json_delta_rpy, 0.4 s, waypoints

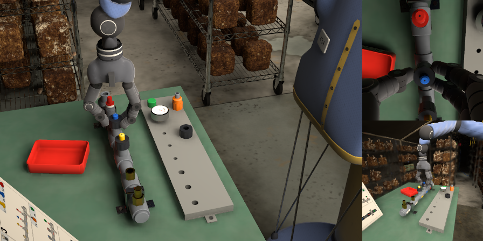R 713 -37 84, 1 2 -100, -99 11 -1, 24, tips 0 -24 176, 15 23 177, -15 23 178. Camera 832 1075 862, -21 -79 -58, -97 25 1

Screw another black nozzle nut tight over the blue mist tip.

{"arm": {"position": {"x": -0.6, "y": -3.6, "z": 1.5}, "rotation": {"roll": 0.3, "pitch": 0.3, "yaw": -45.8}, "grip": 0.06, "thumb": {"thumb_x": 0.0, "thumb_y": 23.9, "thumb_z": -10.1}, "index": {"index_x": 0.0, "index_y": -19.2, "index_z": -7.2}, "middle": {"middle_x": 0.0, "middle_y": -18.7, "middle_z": -6.6}}}
